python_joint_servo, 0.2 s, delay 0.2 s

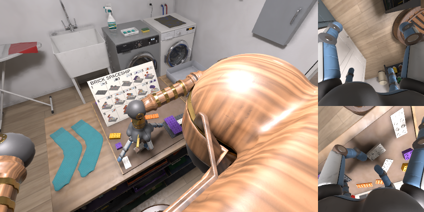R joints 77 78 -119 138 60 -81 72, 409 -300 922, 0 0 -100, 100 -9 0, 37, tips 0 -28 163, 146 0 158, 0 28 163, -146 0 157. L joints -28 76 88 116 -79 -98 4, 555 476 1067, 0 0 -100, 0 -100 0, 195, tips 0 110 179, 110 0 179, 0 -110 179, -110 0 179. Torso joints 427. Base. Head -50 48. Camera 88 -62 1669, 43 -51 -75, -76 -65 0
right.servo_j([1.349, 1.362, -2.074, 2.416, 1.045, -1.412, 1.258])
right.gripper.move(0.037)
right.move_thumb(0.000, -0.028, 0.163)
right.move_index(0.146, 0.000, 0.158)
right.move_middle(0.000, 0.028, 0.163)
right.move_ring(-0.146, 0.000, 0.157)
left.servo_j([-0.495, 1.334, 1.528, 2.018, -1.373, -1.710, 0.066])
left.gripper.move(0.195)
left.move_thumb(0.000, 0.110, 0.179)
left.move_index(0.110, 0.000, 0.179)
left.move_middle(0.000, -0.110, 0.179)
left.move_ring(-0.110, 0.000, 0.179)
torso.move(0.427)
base.move(0.000, 0.000, 0.000)
head.move(-0.866, 0.844)

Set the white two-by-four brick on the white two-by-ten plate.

right.servo_j([1.301, 1.337, -2.075, 2.405, 1.033, -1.424, 1.317])
right.gripper.move(0.040)
right.move_thumb(0.000, -0.029, 0.163)
right.move_middle(0.000, 0.029, 0.163)
right.move_ring(-0.146, 0.000, 0.158)
left.servo_j([-0.496, 1.334, 1.528, 2.022, -1.373, -1.711, 0.064])
base.move(0.000, 0.000, -0.001)
head.move(-0.865, 0.844)
